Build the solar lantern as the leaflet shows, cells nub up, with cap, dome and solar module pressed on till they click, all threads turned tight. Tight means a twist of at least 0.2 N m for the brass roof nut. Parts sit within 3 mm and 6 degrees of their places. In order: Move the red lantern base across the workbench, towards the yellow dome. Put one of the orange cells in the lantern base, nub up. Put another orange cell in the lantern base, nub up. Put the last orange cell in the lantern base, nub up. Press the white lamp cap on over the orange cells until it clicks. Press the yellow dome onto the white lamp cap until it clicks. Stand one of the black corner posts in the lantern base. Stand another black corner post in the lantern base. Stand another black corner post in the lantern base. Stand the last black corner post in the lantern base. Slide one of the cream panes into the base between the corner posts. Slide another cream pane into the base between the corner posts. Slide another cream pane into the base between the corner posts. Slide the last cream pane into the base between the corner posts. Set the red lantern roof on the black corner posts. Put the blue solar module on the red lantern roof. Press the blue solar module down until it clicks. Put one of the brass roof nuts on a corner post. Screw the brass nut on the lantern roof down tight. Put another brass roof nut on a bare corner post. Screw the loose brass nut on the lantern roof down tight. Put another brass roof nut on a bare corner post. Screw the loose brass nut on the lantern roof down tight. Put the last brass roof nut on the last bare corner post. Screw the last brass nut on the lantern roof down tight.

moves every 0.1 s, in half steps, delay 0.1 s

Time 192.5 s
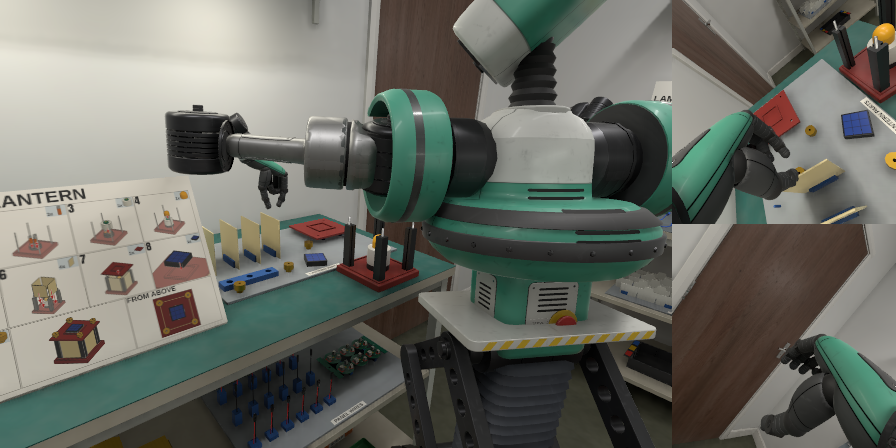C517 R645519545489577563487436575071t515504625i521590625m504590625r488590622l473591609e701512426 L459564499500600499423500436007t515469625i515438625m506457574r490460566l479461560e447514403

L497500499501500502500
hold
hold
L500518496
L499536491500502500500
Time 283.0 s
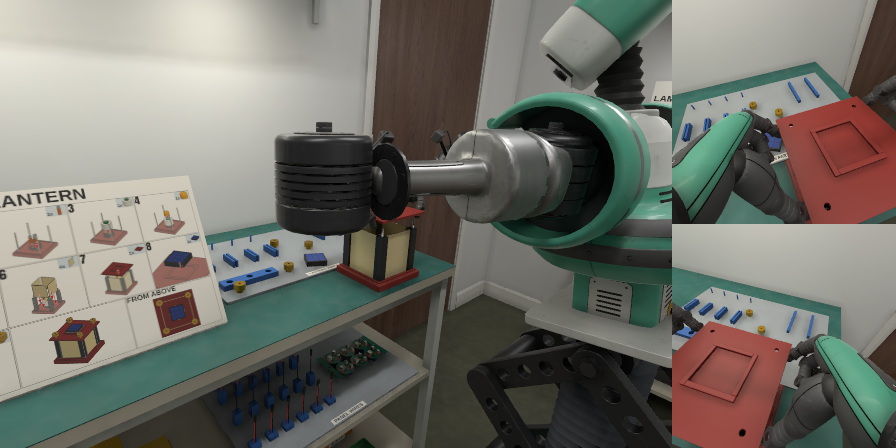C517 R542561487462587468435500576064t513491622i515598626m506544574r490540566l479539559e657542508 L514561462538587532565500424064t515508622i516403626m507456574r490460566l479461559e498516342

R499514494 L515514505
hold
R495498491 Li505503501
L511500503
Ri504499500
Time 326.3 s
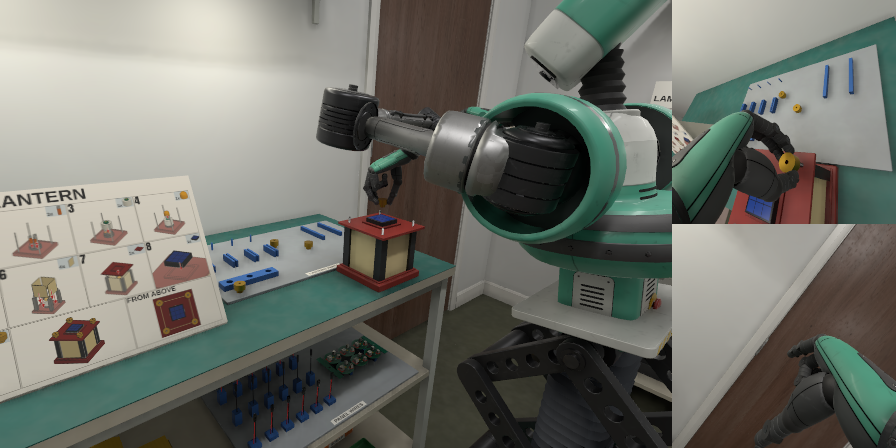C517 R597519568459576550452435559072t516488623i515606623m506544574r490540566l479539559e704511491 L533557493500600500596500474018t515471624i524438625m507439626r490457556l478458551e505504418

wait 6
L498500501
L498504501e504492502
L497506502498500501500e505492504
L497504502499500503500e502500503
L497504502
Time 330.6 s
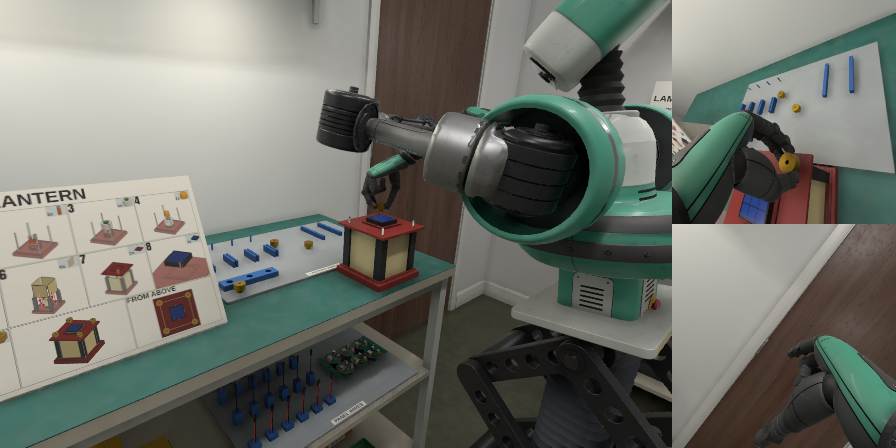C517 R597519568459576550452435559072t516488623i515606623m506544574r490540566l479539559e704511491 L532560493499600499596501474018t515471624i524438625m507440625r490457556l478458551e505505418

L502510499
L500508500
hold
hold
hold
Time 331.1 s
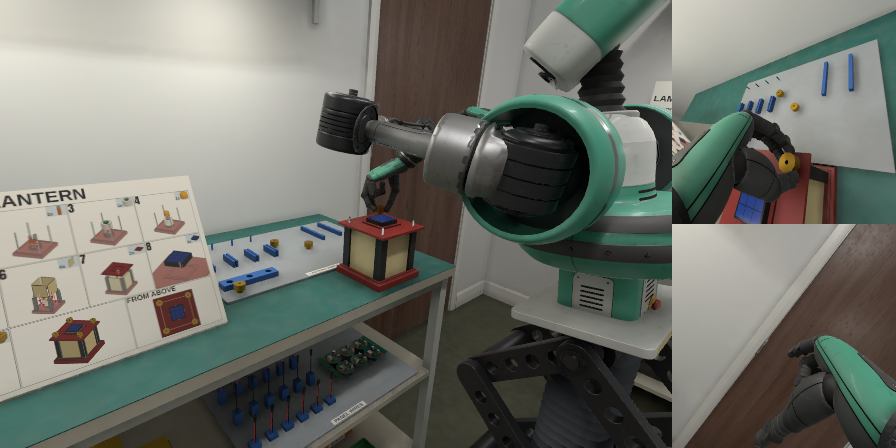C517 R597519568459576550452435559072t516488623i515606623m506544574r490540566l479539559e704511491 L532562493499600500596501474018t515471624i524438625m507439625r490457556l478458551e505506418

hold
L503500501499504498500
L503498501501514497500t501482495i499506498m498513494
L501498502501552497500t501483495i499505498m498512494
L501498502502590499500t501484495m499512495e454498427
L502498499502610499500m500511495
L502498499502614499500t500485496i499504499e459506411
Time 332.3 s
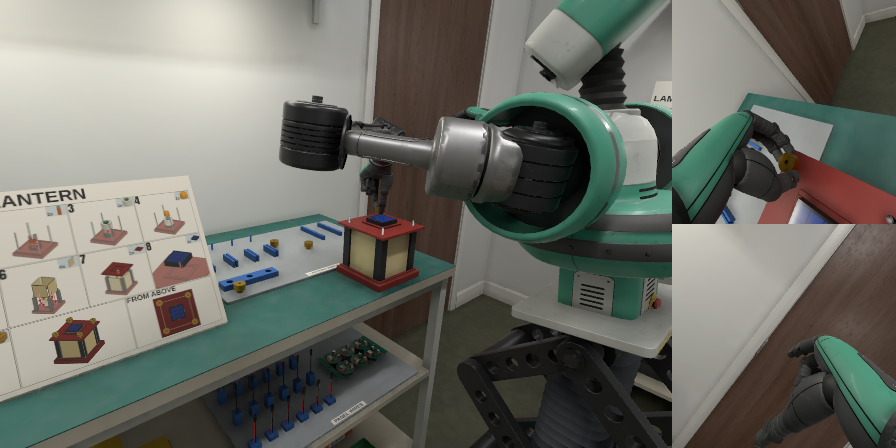C517 R597519568459576550452435559072t516488623i515606623m506544574r490540566l479539559e704511491 L532562493500600499495499400018t516471624i524437625m505439625r490457556l478458551e492510393

L500496500502594499500
L500498500502596499500e509546539
L500498500503604501500
L500498500501610502500
L502498499500614500500t498487496
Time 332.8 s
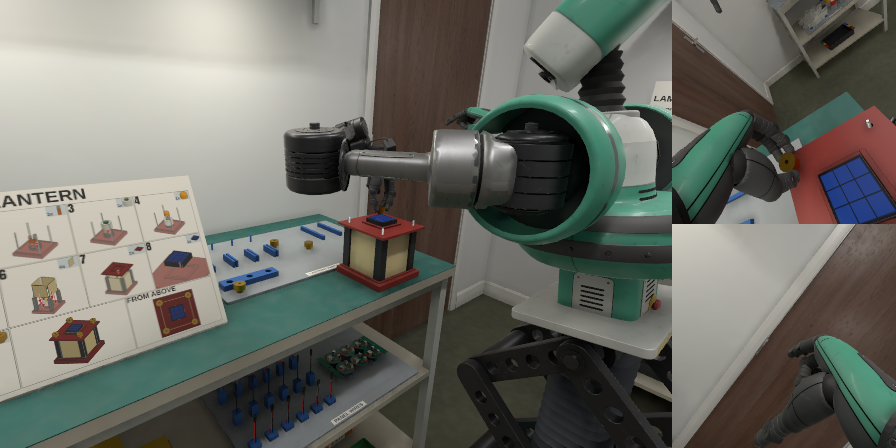C517 R597519568459576550452435559072t516488623i515606623m506544574r490540566l479539559e704512491 L532562494500600500415500448018t516471624i524437625m505440625r490457556l478458551e495521404

L502498499500616500500e555494600
L499498498500616500500
L499498498501608502500t498490497i500504499m500507497e570476591
L499498498499566503500t499497499i500501499m500503499
L499498498499512503500t500501500i500499500m500499500
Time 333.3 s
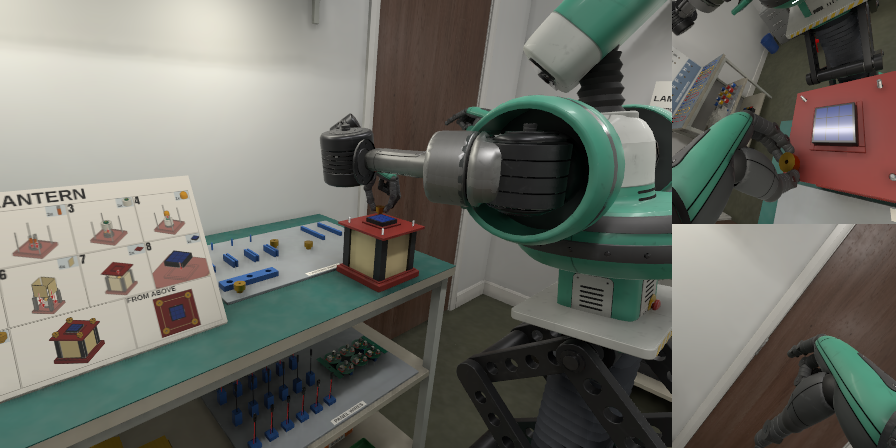C517 R597519568459576550452435559072t516488623i515606623m506544574r490540566l479539559e704512491 L532562494501600500407501535018t516471624i524437625m505440625r490457556l478458551e507520423

L499498498499454503500t500501500i499499500m500499500
L497498499499410503500t500501500i500498500m500498500
L496500498498390501500t500502500i500497500m500498500e432504405
L498500497497384499500t500503500i500496500m500496500
L499498498499384498500t500502500
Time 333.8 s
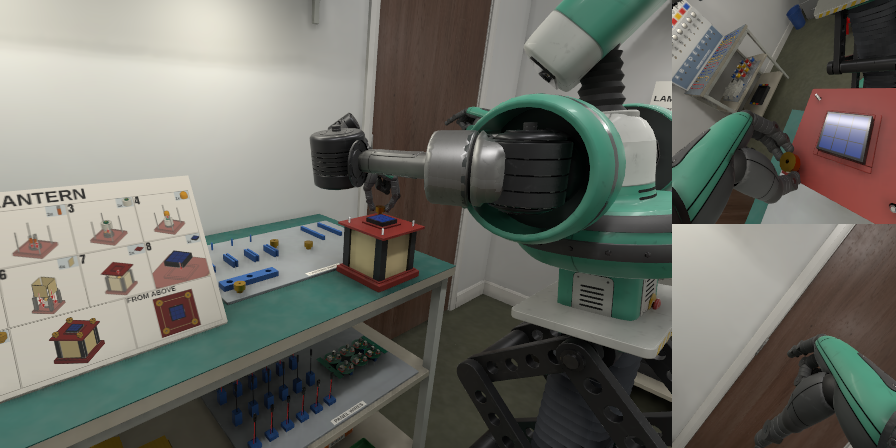C517 R597519568459576550452435559072t516488623i515606623m506544574r490540566l479539559e704512491 L532562494499600500402499483024t516474624i524434625m505436625r490457556l478458551e497520408

L500498500500386500500i500499500e464476412
L502500499500392500500m500497500r500502504l500501504
L502498499502400499500t499500500m501498500r500501504l500501503
L501500497502404499500r500502507l501502506
L501500497501406502500l500501503
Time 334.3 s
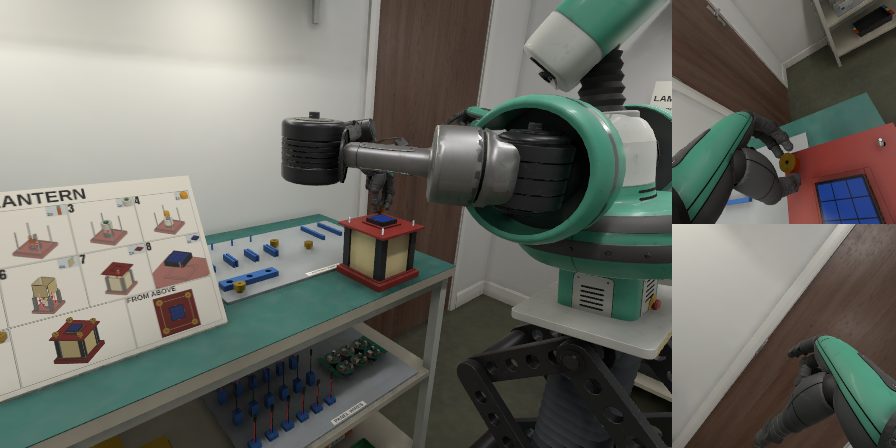C517 R598519568459576550452435559072t516488623i515606623m506544574r490540566l479539559e704511491 L532562494500600499451499413029t516476624i524432625m506432625r490458559l478459553e492514394

L502502499499406503500r500500504l500500503e503504512
L501500502498400501500r500500502l500500502e509520534
L500500500498390501500t500499500r500500502l501501502
L500498500499386503500l501500501
L502502499498384504500t500496500i500503500m500503500r500501502l501500501e537490590
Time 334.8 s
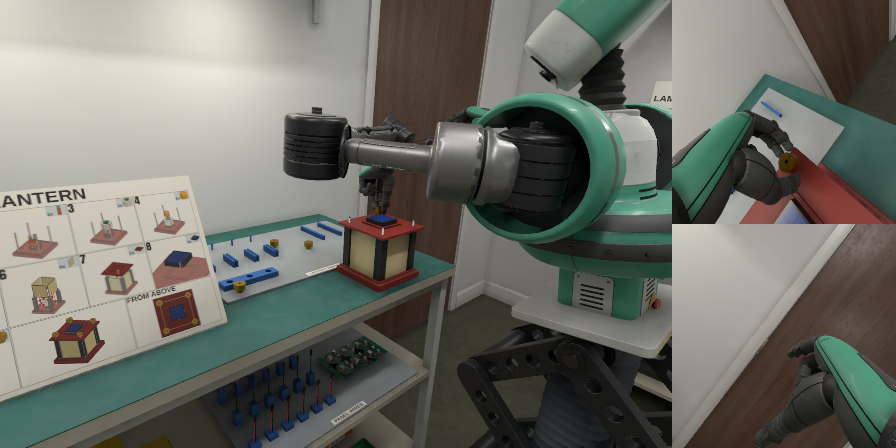C517 R597519568459576550452435559072t516488623i515606623m506544574r490540566l479539559e704511491 L532562493502600499538499408029t515475624i524432625m506432625r490459564l478461558e493513398

L501500502498384504500t500495500i500505500m500505500l500500501
L501498502498396504500t500495500i500505500m500505500e550488584
L500498500498440504500t500495500i500505500m500505500e537476550
L499498498498494504500t500501500i500505500m500500499
L499498498498552501500t501498499i500501500m500502499e479484464
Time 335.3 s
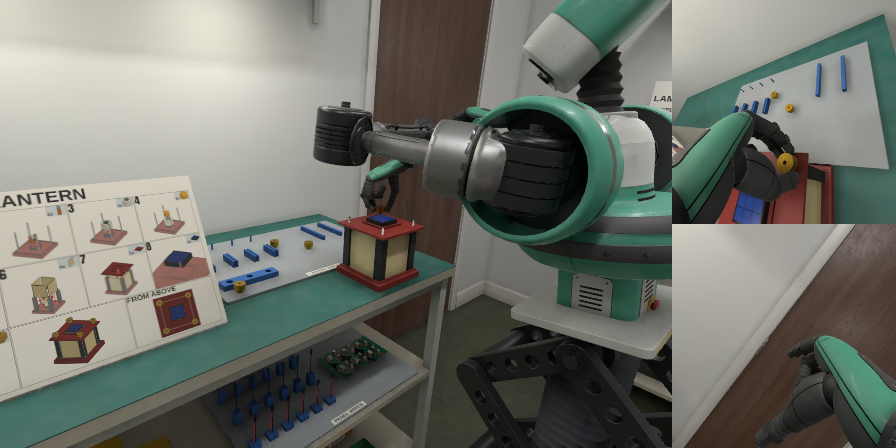C517 R598519569459576550452435559072t516488623i515606623m506544574r490540566l479539559e704511491 L532562494500600500596500471021t515472625i524437626m506436626r490460566l479461560e503509417

L499500498500594500500t501492498i499502499m500504498r500499499l500500499
L501498497502612499500t501486496i499505498m500507498r500500497l501500497
L501498497502614499500t500483496i499507498m500507498
L499498498502614499500t499485496r500500497l501499497
L499498498502610499500r500500497l501500497
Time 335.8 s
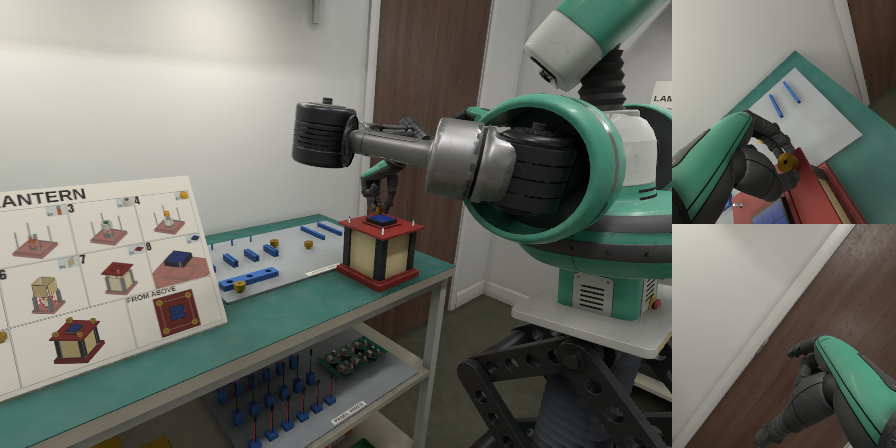C517 R597519568459576550452435559072t516488623i515606623m506544574r490540566l479539559e704511491 L532562493500600499541499409019t516470624i524438626m507436625r490460564l479461557e493512397

L498496501503604498500m499508497r500500497l500500498
L498498501503600498500i498508497r500500497l500500498
L498498501503598498500
L498496501502596499500r500499497l500499498
L497496502502598499500e512522540
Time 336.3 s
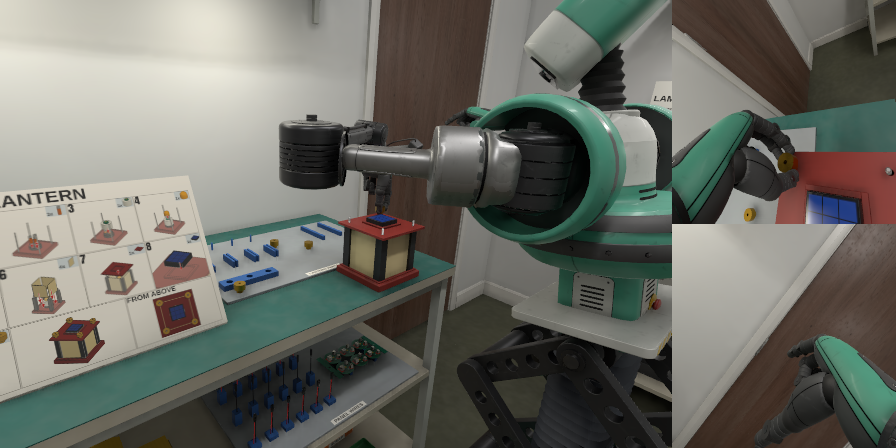C517 R598519568459576550452435559072t516488623i515606623m506544574r490540566l479539559e704511491 L532562493500600499460499408018t515470624i524438625m506437625r490460560l479460554e491517393

L498496501502606499500
L499496503502612499500r499499498l500499499
L499498503502616499500e545508592
L501498502501616497500e557490601
L501496502502616499500t498486496m500507498r500498499l500499499
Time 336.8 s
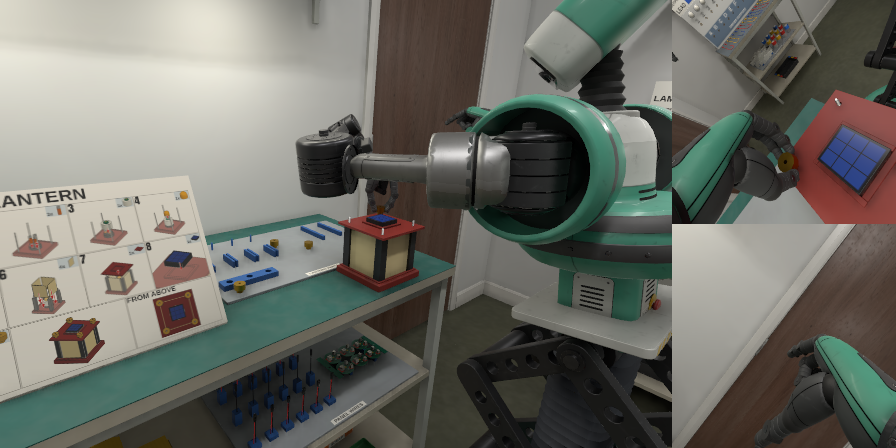C517 R597519568459576550452435559072t516488623i515606623m506544574r490540566l479539559e704511491 L532562493499600500402499480018t516470624i524437625m506437625r490459557l478459552e498522409

L501496502500602500500e568480587
L501496502500562500500
hold
hold
hold
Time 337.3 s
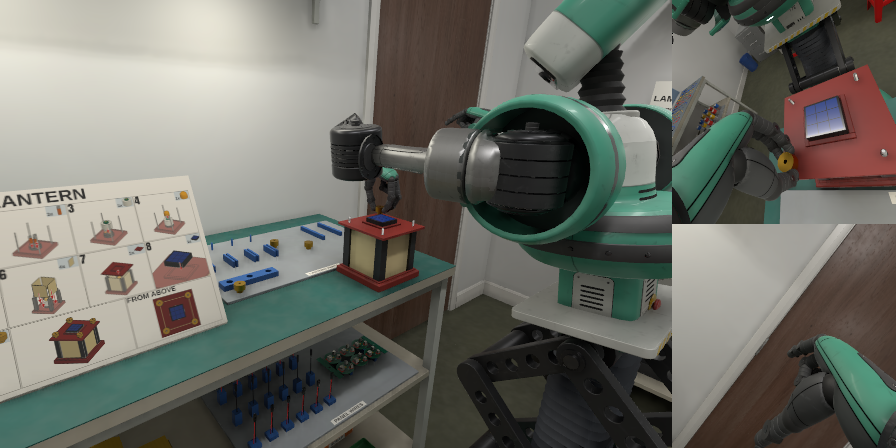C517 R597519568459576550452435559072t516488623i515606623m506544574r490540566l479539559e704511491 L532562493500600500411500546018t516470624i524437625m506437626r490457556l478458551e510519426

hold
hold
L503496501500496500500t498489496i499507498m500506497
L503496501500486500500t499495499i500503499m500503499
L503498501500450500500t500501500i500499500m500499500
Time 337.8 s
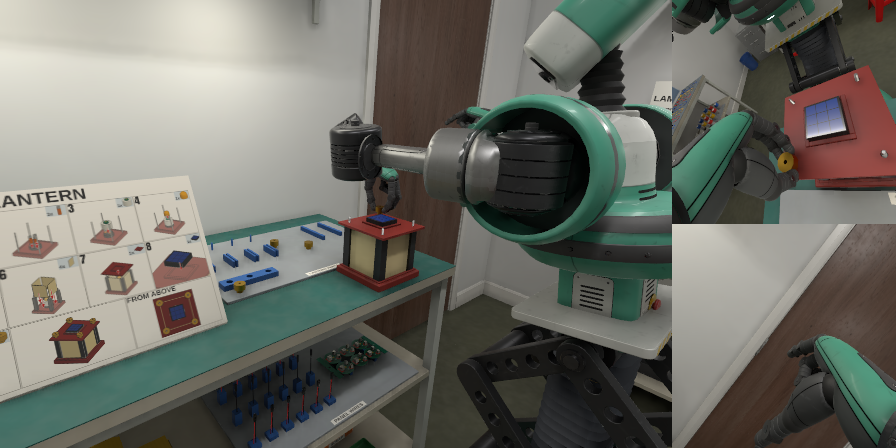C517 R597519568459576550452435559072t516488623i515606623m506544574r490540566l479539559e704511491 L532562493500600500409500542019t515470624i524437625m506436626r490457556l478458551e509519425

L503498501500410500500e441508428
L500498500499390498500t500501500i499498500m500497500
L499496498499386498500t501501500i500498500m500497500
L501498497499386498500t501503500i500496500m500495500e452488403
L501498497502386499500i500496500
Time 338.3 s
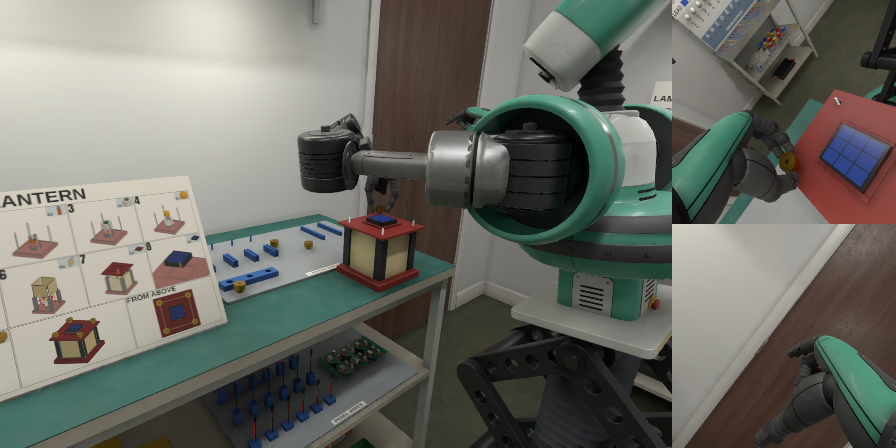C517 R597519568459576550452435559072t516488623i515606623m506544574r490540566l479539559e704512491 L532562494499600499412499453026t515473625i524434625m506433626r490457556l478458551e495519403

L502498499502392499500i500498500r500500501l500500501
L502498499502400499500r500502504l500502504
L502498499502406499500m500501500r500501503l500501503
L502500499500408500500r500502506l501502505
L502502499498406501500r500500504l500500503e503504512
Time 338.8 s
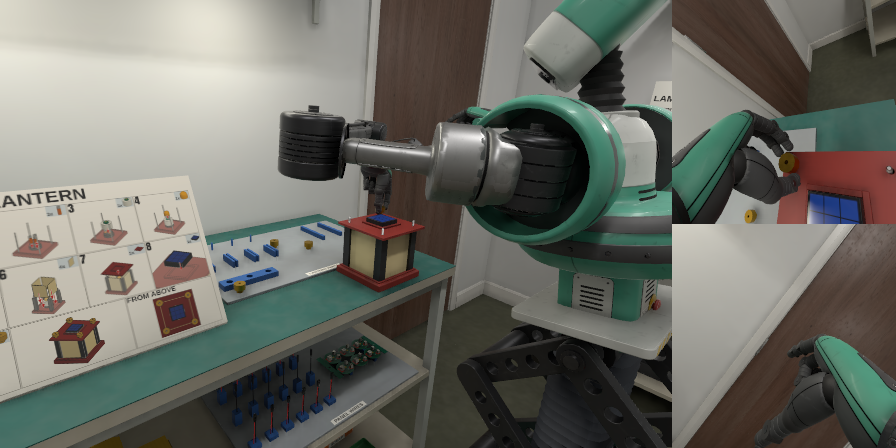C517 R597519568459576550452435559072t516488623i515606623m506544574r490540566l479539559e704512491 L532562493500600499483499401029t515475625i524431625m506431626r490459560l478460555e491511392

L500502500498398501500r500500504l500500503
L498500501498390501500r500500502l500500502
L501498502499386503500r500500502
L503500501499384503500t500496500i500504500m500505500r500501502l501501502
L500500500498384504500t500494500i500506500m500506500r500501502
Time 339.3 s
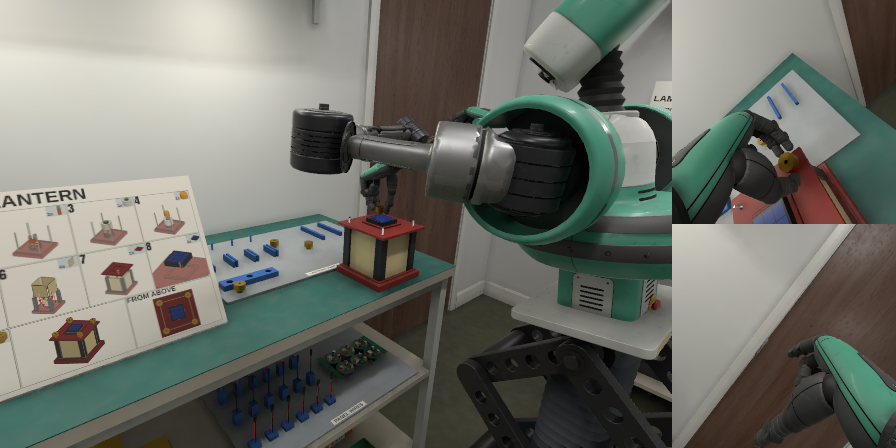C517 R597519568459576550452435559072t516488623i515606623m506544574r490540566l479539559e704512491 L532562493501600501572500431028t515475625i524432626m506432626r490459565l478460558e497512407

L500500500497396502500t500494500m500506500e554490587
L502500499497440502500t500499500i500506500m500506499
L501498497497492502500i500506500m500502499e507482508
L500500496498550501500t500496499i499501499m500503498
L501500497500592500500t501490498i499503499m500505498r500500499l500500499
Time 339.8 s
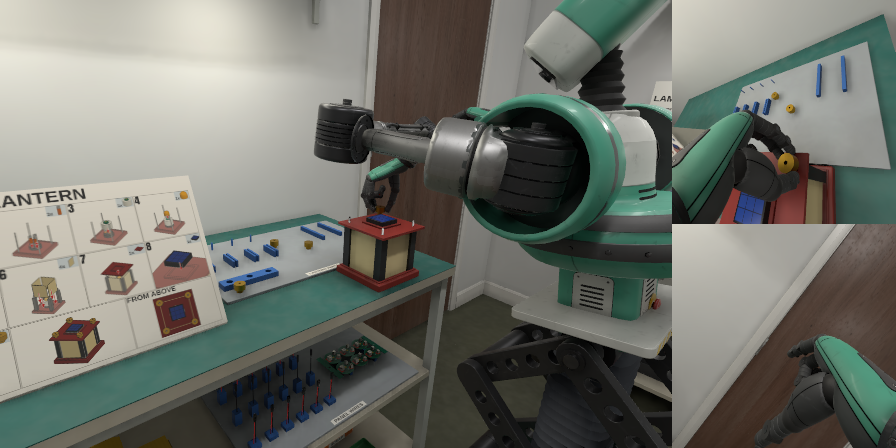C517 R597520568459576550452435559072t516488623i515606623m506544574r490540566l479539559e704512491 L532562494500600500590500457020t515472625i525438626m506437626r490460566l479461559e501510414

L501500497500612500500t501485496i498505498m500507498r500500497l500500497
L501498497500616500500t501483495i499508497m500508497l501500497
L499498498500614500500t500484495r500500497e468514419
L500498500502612499500r500500497l501499498
L500498500503606498500l500500498
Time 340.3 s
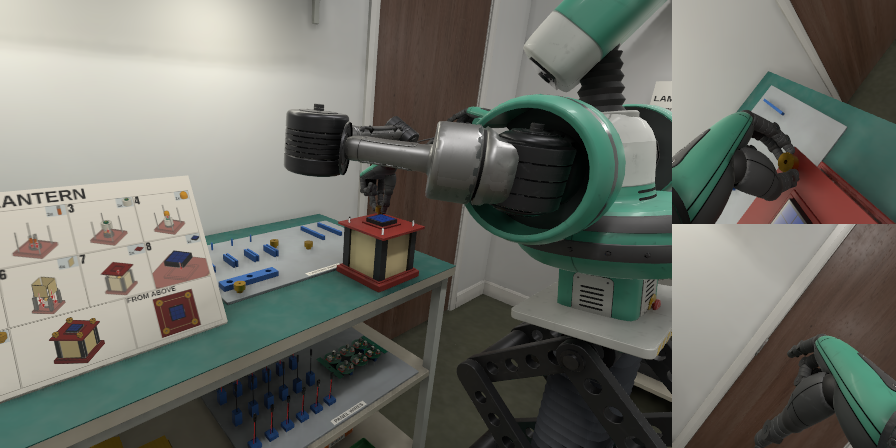C517 R597519568459576550452435559072t516488623i515606623m506544574r490540566l479539559e704511491 L532562493499600499512499401018t516470624i524438625m506437626r490460562l479460556e492513395

L500498500503600498500r500500497l500500498
L500496500502598499500r500500497l500500498
L498496501501598497500
L498496501501600497500r500499498l500499498e513524541
L500496500502608499500
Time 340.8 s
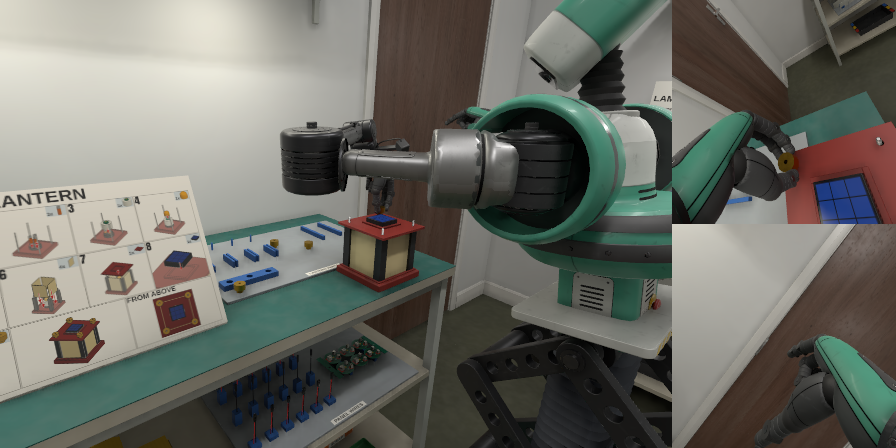C517 R597519568459576550452435559072t516488623i515606623m506544574r490540566l479539559e704511491 L532562493500600499430499429018t516470624i525438625m506437626r490460558l479460553e493520397

L500496500502612499500
L501498502502614499500t499485496i498508498r500499499l500499499e546506596
L503498501500616500500e559486602
L503496501500616500500
L503496501498596501500t499491497i499505498m500505498
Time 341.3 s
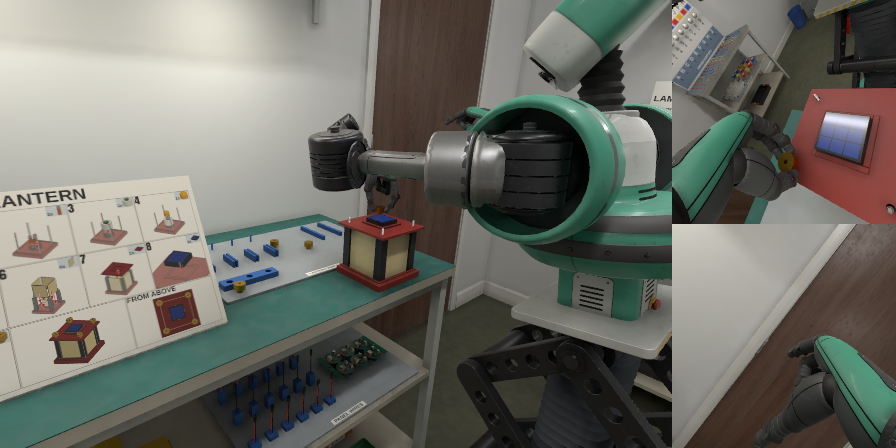C517 R597519568459576550452435559072t516488623i515606623m506544574r490540566l479539559e704511491 L532562493500600501403500523018t516470625i524437626m506437626r490459557l478459551e505520420

L503498501498550501500t500498500i500501500m500501500
L502498499498496501500t500501500i500499500m500499500e497492499
L499498498498440501500t499501500i500498500m500498500e458500453
L499498498498402501500t499501500i500498500m500497500
L499498498498386501500t500501500i500497500m500497500
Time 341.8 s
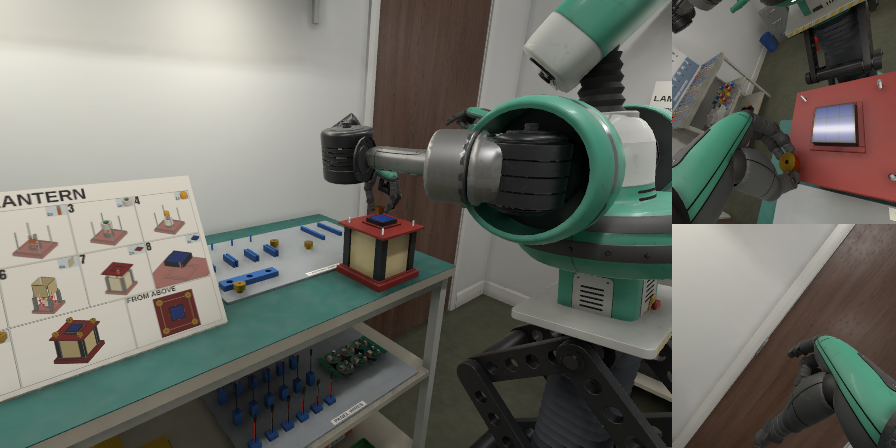C517 R598519568459576550452435559072t516488623i515606623m506544574r490540566l479539559e704512491 L532562494500600500402500517022t515473625i524435626m506436626r490459557l478459551e506519421

L499498498498384501500t501503500i500496500m500496500e444496398
L501498497500384500500m500496500r500500502l500501501
L501498497502388499500t500501500m500498500r500501504
L502500499502394499500l501502505e479466438
L500498500502400499500i499500500l500500504
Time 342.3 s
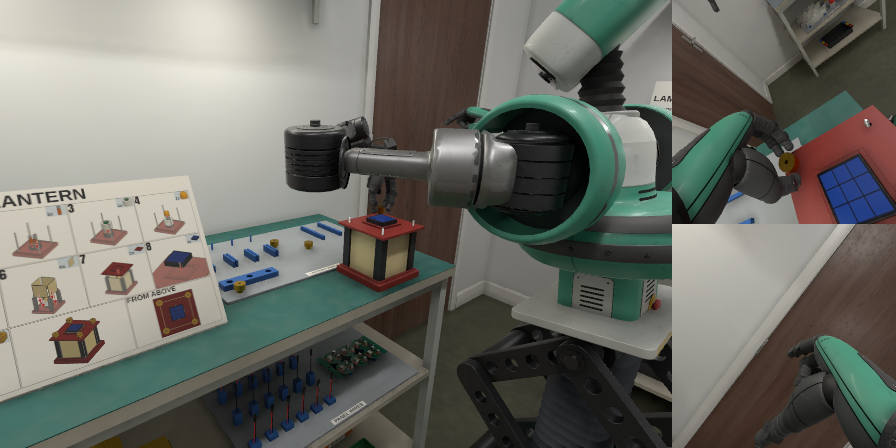C517 R598519568459576550452435559072t516488623i515606623m506544574r490540566l479539559e704512491 L532562493499600499434499425030t516475625i524431626m506431626r491459560l478460552e493518398

L502498499502406499500r500500502l500501503
L502500499500410500500l500500502e501488497
L502500499498404501500r500500502e504516519
L500500500498394501500r500500502l500500502
L498502501499388503500
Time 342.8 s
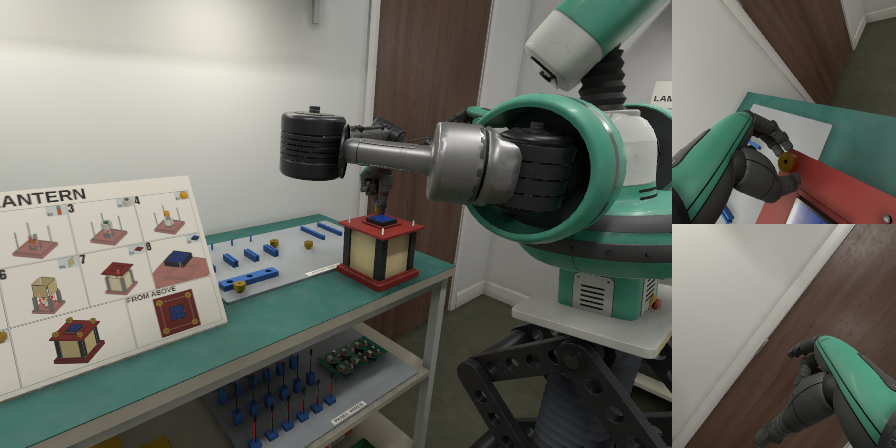C517 R597519568459576550452435559072t516488623i515606623m506544574r490540566l479539559e704511491 L532562493501600499515499401029t516475625i523431626m506431626r491460563l478460557e492513393

L499500503499386503500r499500502l500500502
L501498502499384503500t499493500i500506500m500506500r499500502
L502498499498384504500l501500501e553494597
L502498499498408504500t499493499i500506499m500506499r500500501e548482576
Lt500497499i500502500m500502499e527478538
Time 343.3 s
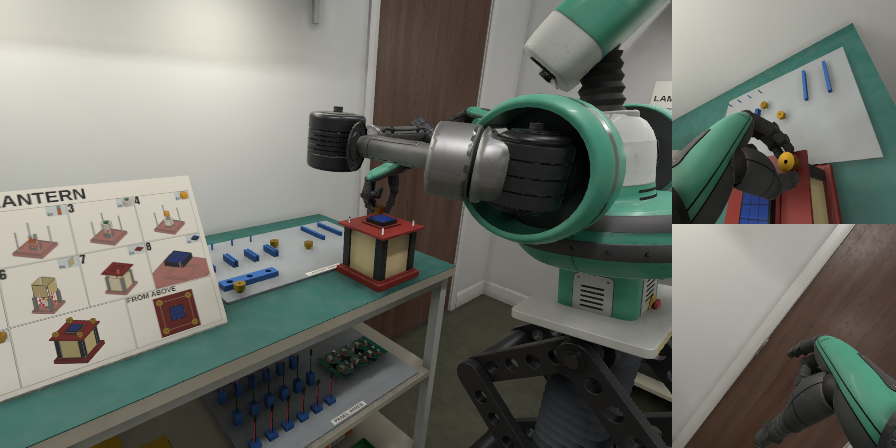C517 R598519568459576550452435559072t516488623i515606623m506544574r490540566l479539559e704512491 L532562493501600501594500467021t514471625i524436626m506435626r490460566l479461560e502512416

L500498500498512501500t502492498i500504499m500504498l500500499
L499498498500566500500t503486496i499506498m500507497r500500497l500500497e471488452
L499500498500600500500t503483495i499507498m500508497
L499498498500612500500r500500497
L500498500502614499500i499507498r500500497l501499498
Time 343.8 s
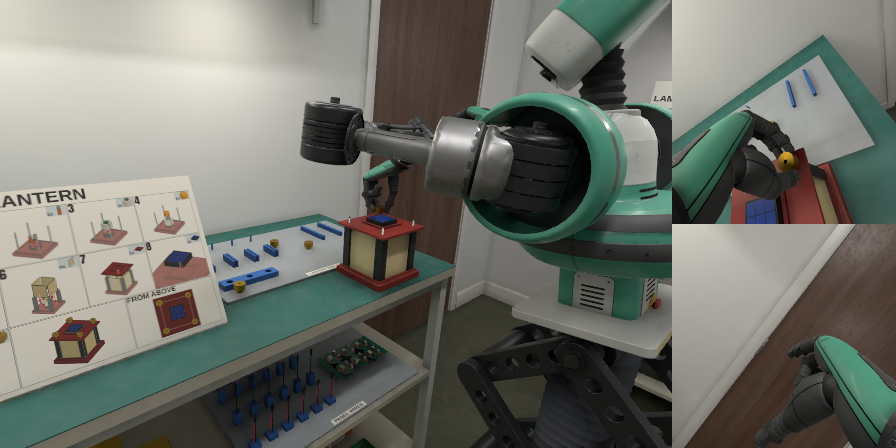C517 R598519568459576550452435559072t516488623i515606623m506544574r490540566l479539559e704511491 L532562493500600499570500428018t516470625i524437625m506436625r490460563l478460557e498510409

L500498500502612499500l501499498
L500496500502610499500r500500497l501499498
L500496500502604499500r500499497l500500498
L500496500503598498500
L500496500502596496500t500485495r500499497l500500498
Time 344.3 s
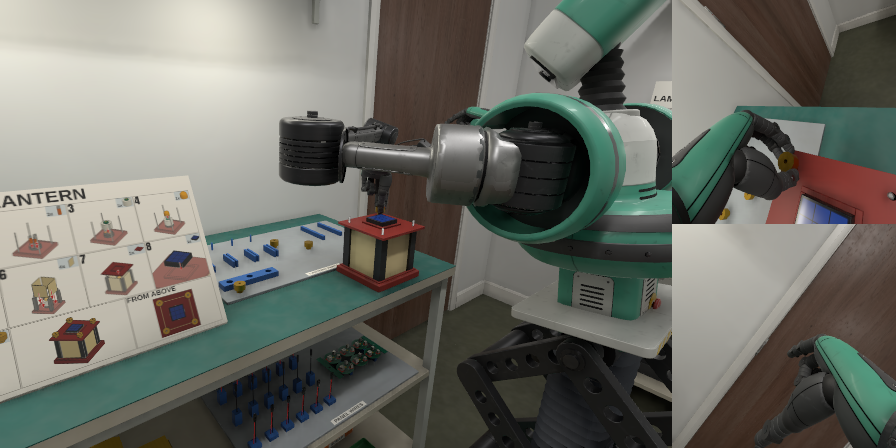C517 R597519568459576550452435559072t516488623i515606623m506544574r490540566l479539559e704511491 L532562493499600499471499404018t516469625i524437625m506436626r490459559l479460554e491516392

L501496502501598497500
L501496502502604499500e515522549
L501496502502610499500r500499499l500499499
L501496502502614499500
L503496501502616499500e550502596
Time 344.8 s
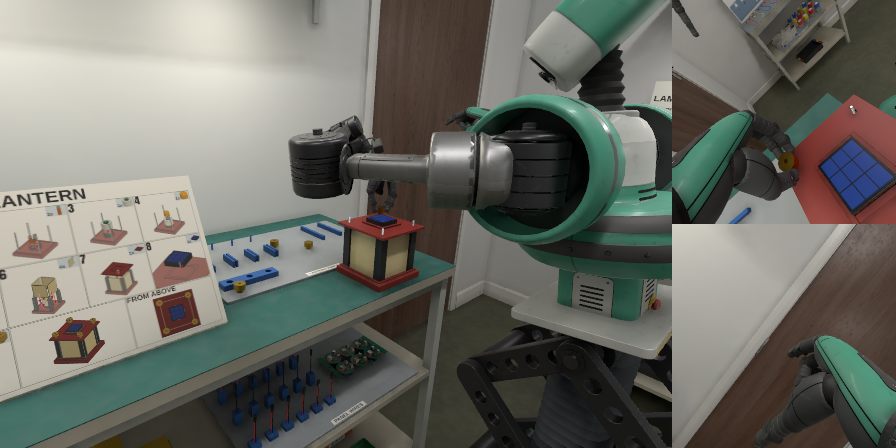C517 R597519568459576550452435559072t516488623i515606623m506544574r490540566l479539559e704511491 L532562493500600500409500458018t516470624i524437625m506437626r490458557l478459552e494521402

L503496501500616500500r499499499l500500499e562482600
L503496501501614502500
L503496498501586502500
L503496498498542501500
hold
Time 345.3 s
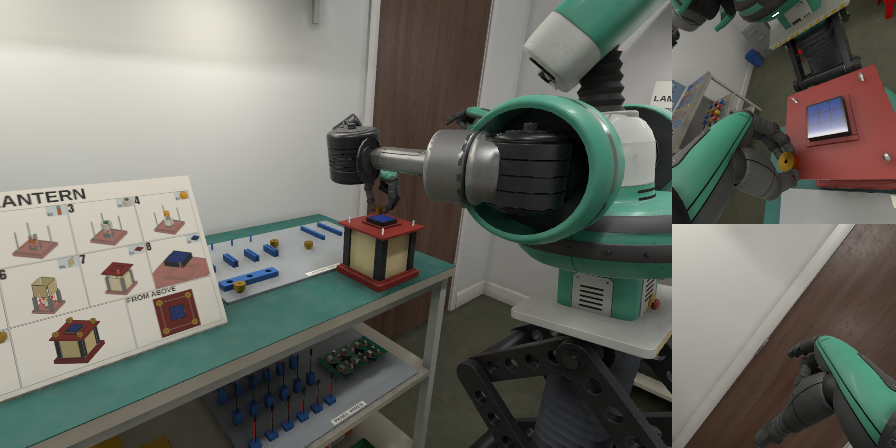C517 R597519568459576550452435559072t516488623i515606623m506544574r490540566l479539559e704512491 L532562493501600501411501545018t516470624i524437625m506437625r489457556l478459551e509520424

hold
hold
hold
L502496499499496503500t499491498i499504499m500503499
L502496499499486503500t500499500i500501500m500501500
L502496499499450503500t500501500i500499500m500499500e464498459
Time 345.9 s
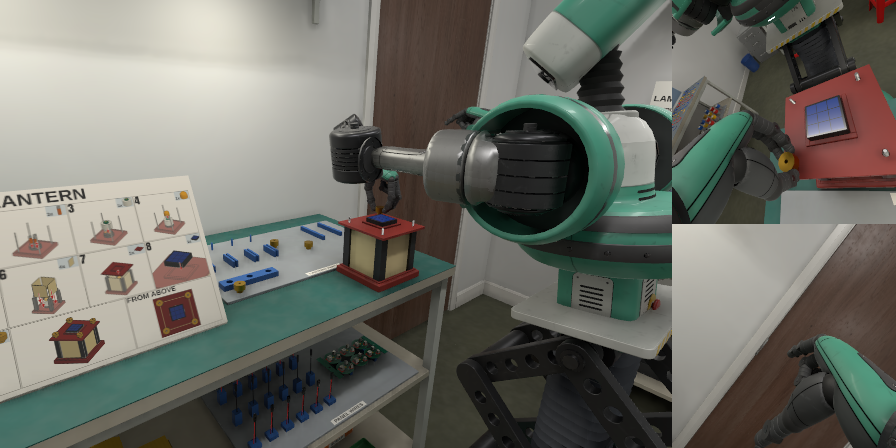C517 R597519568459576550452435559072t516488623i515606623m506544574r490540566l479539559e704512491 L532562494501600500410501544019t516471625i524437626m506437626r489457556l478459551e510520426

L502498499499410503500t500501500i500498500m500498500
L498498497498390501500t500501500i500498500m500497500
L498500497500384500500t501501500i500497500m500497500e440500399
L499500498500384500500t501503500i500496500m500496500
L501498497500386500500t500502500i500497500r500501502l500501501
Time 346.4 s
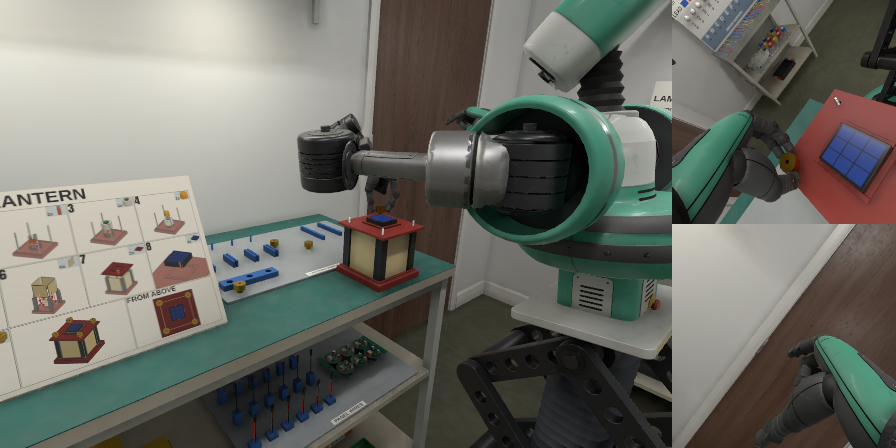C517 R597519568459576550452435559072t516488623i515606623m506544574r490540566l479539559e704511491 L532562494499600499412499453026t516474625i524433626m506433626r489457556l478459551e495519403

L501500497502392499500r501503503e475470431
L502500499502400499500r500502506l501502505
L500500500502404499500r500501504
L500500500500408500500i499500500r500500503
L501500497499406503500t499499500r500500502e502500508
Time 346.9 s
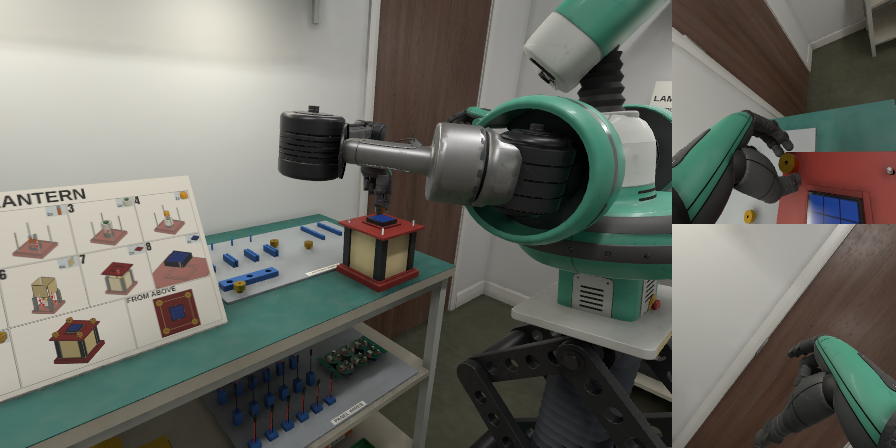C517 R597519568459576550452435559072t516488623i515606623m506544574r490540566l479539559e704512491 L532562493500600499483499401030t516476625i524431626m506431626r490460562l478461556e491511392

L502500499499398503500r500500502l500500502
L500500500499390503500r500500502
L498502501499386503500r500500502
L499500503499384503500t500495500i500504500m500504500r500500503l501500502
L501500502498384504500t500493500i500506500m500506500r500500502l501500502e551492598
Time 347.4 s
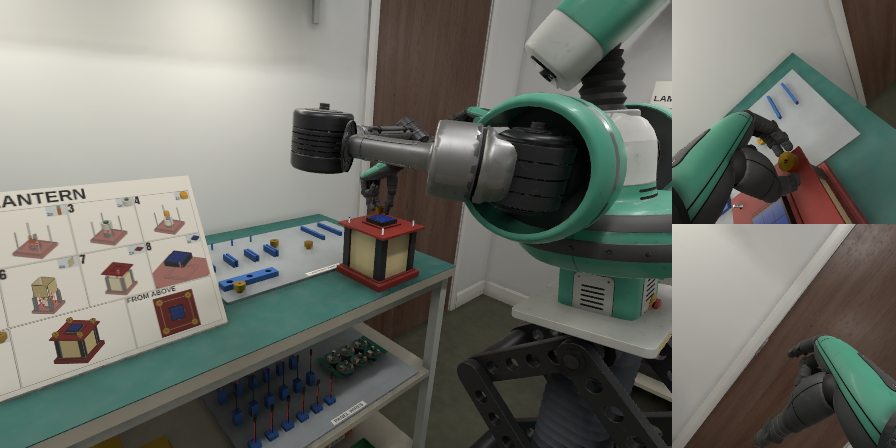C517 R597519568459576550452435559072t516488623i515606623m506544574r490540566l479539559e704511491 L532562493501600500572499431027t515474625i523432626m506432626r490460565l478461558e497512407

L502500499498396504500i500506500m500506500e554482587
L499498498498440504500t500498499i500506499
L499498498498494501500t501494498i500502499m500503498e507482508
L499498498498552501500t502488497i499504499m500506497r500500498l500500499e479480464
L499498498500592500500t502486496r500500497l501500497e455504429
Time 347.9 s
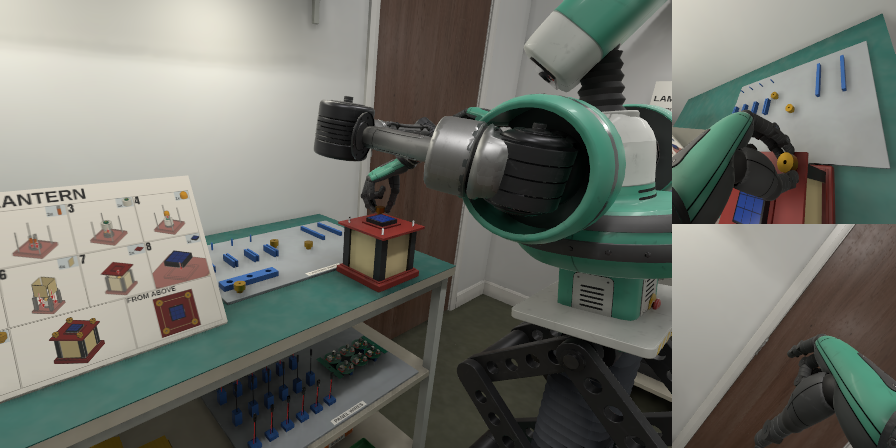C517 R597520568459576550452435559072t516488623i515606623m506544574r490540566l479539559e704511491 L532562494500600500593500464020t515471625i524437625m506435626r490460566l479461559e503509417

L499496498500610500500t501487497i499505499
L499498498500614500500t500486496i499506498m499506498r500500497l501499497
L500498500502614499500t500486496i499507498m499507498r500500497e468514419
L500498500503610498500t500484495i499508497m500508497l500500498
L498496501503604498500r500500497l500500498
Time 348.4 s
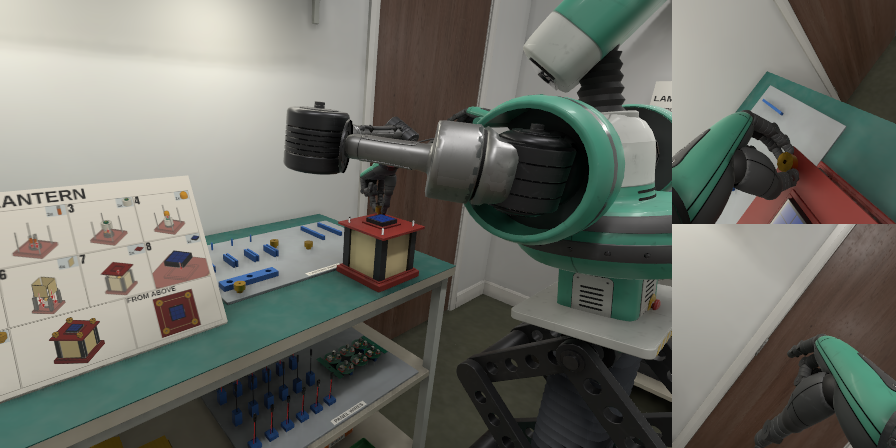C517 R597519568459576550452435559072t516488623i515606623m506544574r490540566l479539559e704512491 L532562493499600499521499402018t516469625i523437626m506436626r490460561l479460555e493511398

L498496501502598499500l500500498
L498496501502596499500i499507498r500499497l500499498
L498496501502596499500
L499496503501598497500e513524541
L501496502501606497500t499484495r500499498l500499499
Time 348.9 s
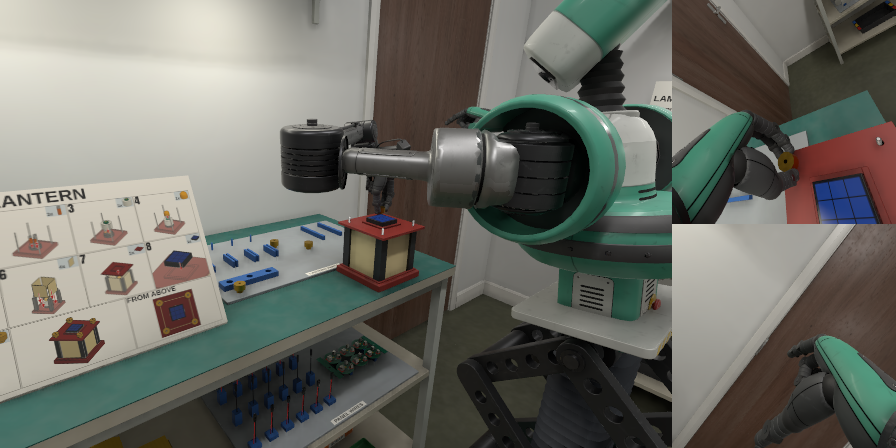C517 R597519568459576550452435559072t516488623i515606623m506544574r490540566l479539559e704511491 L532563493499600499438499422018t516469625i524437625m507436626r490459558l479459552e492518394

L501496502501612497500
L501496502501614497500
L503496501499616498500r499498499l500499499e556490599
L503496501500616500500
L503496501500602500500t499490497i499505498m500505498r500499500e568478587
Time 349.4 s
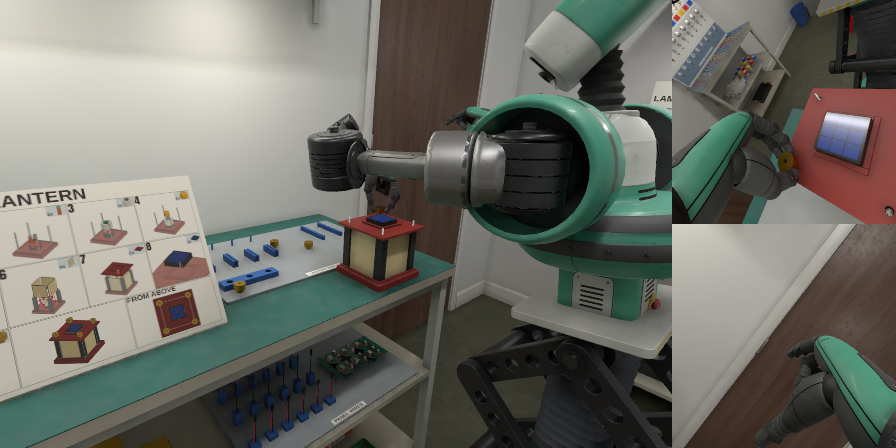C517 R597519568459576550452435559072t516488623i515606623m506544574r490540566l479539559e704511491 L532563493500600500401500511018t516469625i524436625m507436626r490458556l478458551e501521414

L504496500498556501500t500498500i500501500m500501500r501501500l500501501
L504496500498502501500t500501500i500499500m500499500
L502496499498444501500t500501500i500498500m500498500r500501500
L499498498500404500500t499501500i500498500m500497500
L499498498499388498500t500501499i500497500m500497500e433504403
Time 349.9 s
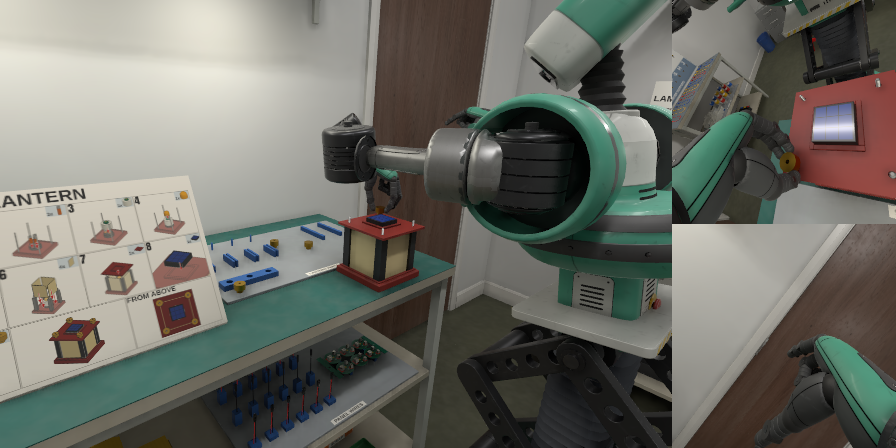C517 R597519568459576550452435559072t516488623i515606623m506544574r490540566l479539559e704511491 L532562494499600500402499519023t516472625i524435625m507435626r490458556l478459552e506519422

L501498497499386498500t500504499i500496500m500497500r500501502l501500501
L501498497499384498500t499503500i500498500r500501506l501501504
L501498497502388499500t499502500e467476417
L502498499502396499500l500500503
L502500499502404499500r500500502l500500503
